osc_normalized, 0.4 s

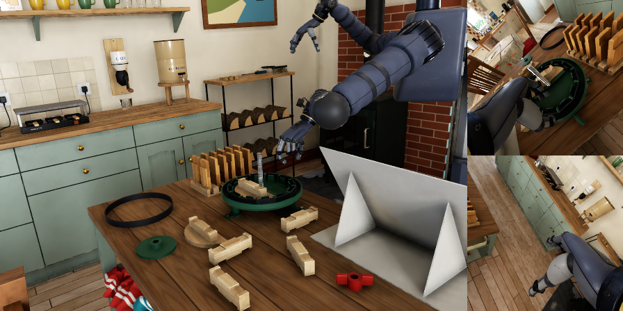R 530 -303 489, 0 0 -100, 100 0 0, 96, tips 15 -12 123, 21 106 124, 4 106 125, -13 107 122, -28 104 102. L 440 225 152, 5 -3 -100, -68 -74 -1, 43, tips 15 -18 124, 24 -76 126, 6 -76 126, -10 -40 66, -21 -40 60. Base. Camera 62 1389 560, 44 -85 -30, -90 -44 -7

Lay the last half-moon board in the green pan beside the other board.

[0.000, 0.000, 0.000, 0.000, 0.000, 0.000, -1.00, 0.000, 0.000, 0.000, 0.000, 0.000, 0.000, 0.000, 0.000, 0.000, 0.000, 0.000, 0.000, 0.000, 0.000, 0.000, -0.028, 0.572, -0.074, 0.014, 0.024, 0.088, 0.09, 0.000, 0.000, 0.000, 0.000, 0.000, 0.000, 0.000, 0.000, 0.000, 0.000, 0.000, 0.000, 0.000, 0.000, 0.000, 0.000, 0.000, 0.000]
